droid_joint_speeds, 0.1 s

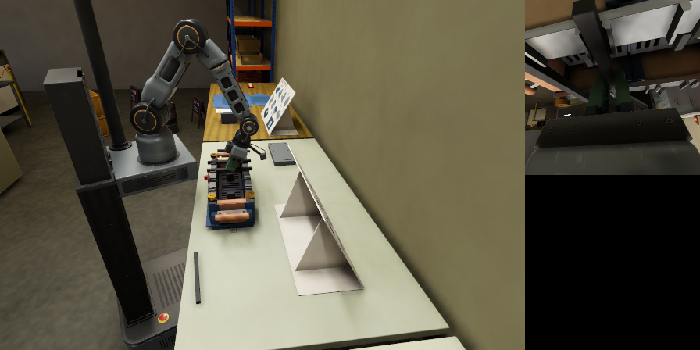R joints 30 28 127 -4 48 -4, 300 -149 142, -36 15 -92, -38 -92 0, 11. Torso joints 579. Base. Camera -77 -1053 682, 43 74 -51, 87 -49 2

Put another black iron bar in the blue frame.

[0.00, 0.00, 0.00, 0.00, 0.00, 0.00, 0.74, 0.000, 0.000, 0.000, 0.00]
